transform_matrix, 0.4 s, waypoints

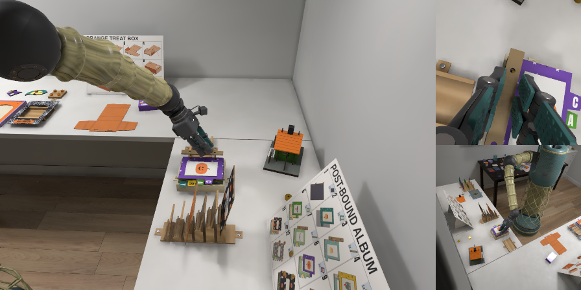R 976 -257 958, 37 -33 -87, -67 -75 0, 19. Base. Camera 525 -903 1603, 48 61 -63, 78 -63 -1
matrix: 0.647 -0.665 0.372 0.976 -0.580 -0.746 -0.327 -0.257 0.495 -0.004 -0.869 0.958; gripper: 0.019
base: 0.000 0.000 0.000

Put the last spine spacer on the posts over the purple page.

matrix: 0.648 -0.665 0.372 0.975 -0.578 -0.747 -0.330 -0.259 0.497 -0.001 -0.868 0.956; gripper: 0.009
base: 0.000 0.000 -0.001
